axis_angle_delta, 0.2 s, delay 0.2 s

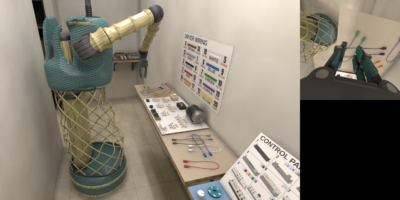R 427 305 988, 1 -11 -99, 98 17 -1, 28. Base. Camera 442 -1426 1589, 3 89 -45, 100 -2 3

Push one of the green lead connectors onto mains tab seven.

position: 1.2 0.6 -7.8; rotation: 0.13 -0.02 -0.99 15.0
base: 0.0 0.0 0.0
